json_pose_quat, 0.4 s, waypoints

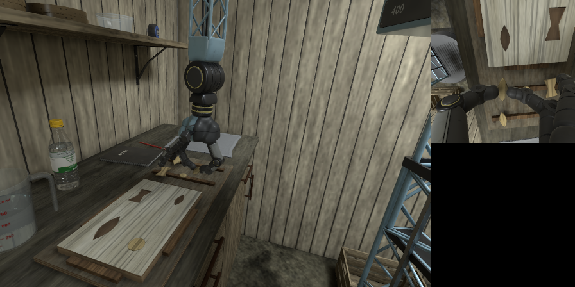R 590 -128 81, 5 -2 -100, 93 -36 5, 13, tips 0 -20 158, 30 111 167, 0 17 160, -30 111 167. Camera 516 498 402, 3 -94 -34, -100 -5 5
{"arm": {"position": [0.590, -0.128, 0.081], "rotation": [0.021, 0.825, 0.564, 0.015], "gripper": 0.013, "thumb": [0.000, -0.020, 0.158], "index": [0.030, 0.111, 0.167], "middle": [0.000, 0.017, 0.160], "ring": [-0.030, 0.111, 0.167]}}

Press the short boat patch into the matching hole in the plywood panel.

{"arm": {"position": [0.619, -0.057, 0.078], "rotation": [0.019, 0.804, 0.594, 0.014], "gripper": 0.000, "thumb": [0.000, -0.018, 0.157], "middle": [0.000, 0.014, 0.159]}}
